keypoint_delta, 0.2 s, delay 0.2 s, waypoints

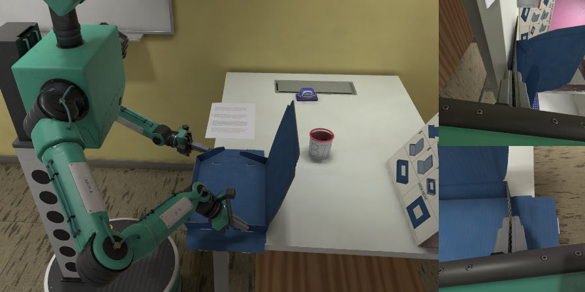R 58 989 921, 72 69 7, 8 2 -100, 2. L -74 1022 1373, 91 8 -41, -1 -97 -22, 2. Base. Camera 1030, -1 59 81, 100 2 0

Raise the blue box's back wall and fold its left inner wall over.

R500503500497503498497503507 L500475486500542509501527520 B500500499
